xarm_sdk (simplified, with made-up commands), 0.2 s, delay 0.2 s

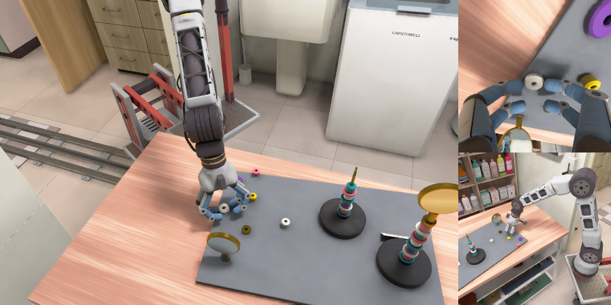R 803 -270 871, 32 -11 -94, 34 94 0, 28, tips 18 -23 131, 18 22 130, -18 22 130, -18 -22 130. Base. Camera 1229 -546 1607, -57 41 -71, 64 76 -7
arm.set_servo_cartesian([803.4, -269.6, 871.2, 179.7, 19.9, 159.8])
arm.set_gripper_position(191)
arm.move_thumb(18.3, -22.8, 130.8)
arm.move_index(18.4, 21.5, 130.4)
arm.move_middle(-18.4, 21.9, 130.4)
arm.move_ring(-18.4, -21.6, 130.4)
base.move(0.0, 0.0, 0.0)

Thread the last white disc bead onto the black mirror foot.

arm.set_servo_cartesian([803.4, -269.5, 871.5, 179.7, 19.9, 159.8])
arm.set_gripper_position(55)
arm.move_thumb(18.2, -20.6, 130.3)
arm.move_index(18.4, 17.6, 130.3)
arm.move_middle(-18.4, 14.5, 130.5)
arm.move_ring(-18.4, -14.2, 130.5)
base.move(-0.2, -0.1, 0.0)
